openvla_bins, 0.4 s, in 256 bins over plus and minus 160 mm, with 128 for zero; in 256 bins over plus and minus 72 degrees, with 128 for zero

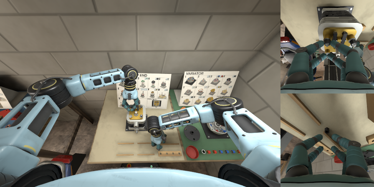R 129 320 611, 28 74 62, 58 -64 51, 21, tips 18 -19 131, 19 19 131, -19 18 131, -19 -19 131. L -58 87 573, -2 85 52, 100 2 1, 13, tips 20 14 130, 19 -15 131, -19 -9 128, -19 8 128. Base. Head 0 52. Camera 1526, 0 -62 -79

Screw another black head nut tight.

128 128 128 128 128 128 48 128 128 128 128 128 128 128 128 128 128 128 128 128 128 128 128 128 128 40 128 129 129 128 128 128 128 123 130 128 133 130 128 128 128 128 128
